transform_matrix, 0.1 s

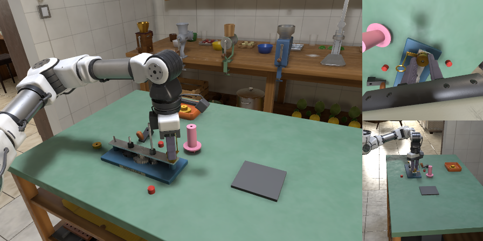R 561 -260 68, 0 0 -100, -91 -42 0, 25. Base. Camera 51 -495 458, 82 33 -47, 34 -94 -6
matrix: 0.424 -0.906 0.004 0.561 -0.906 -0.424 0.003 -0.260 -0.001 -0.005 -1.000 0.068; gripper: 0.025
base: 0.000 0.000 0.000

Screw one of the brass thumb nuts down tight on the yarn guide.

matrix: 0.424 -0.906 0.005 0.562 -0.906 -0.424 0.009 -0.259 -0.006 -0.009 -1.000 0.068; gripper: 0.040
